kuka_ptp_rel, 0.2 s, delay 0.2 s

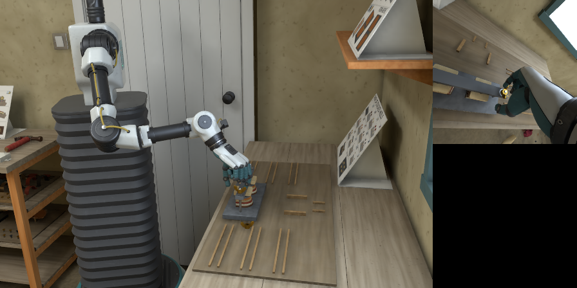R joints 0 42 96 18 -67 43, 443 -507 920, 0 0 -100, 82 -57 0, 30, tips 14 14 125, 16 74 125, 7 43 74, -10 40 66, -21 39 60. Torso joints 440. Base. Camera 261 -1741 1486, 9 94 -32, 99 -11 -4

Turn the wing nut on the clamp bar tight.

PTP_REL {A1 0.24, A2 0.35, A3 -0.40, A4 1.52, A5 0.94, A6 -2.23}
GRIP(33.1)
SET_index({index_x -0.3, index_y 1.0, index_z 0.0})
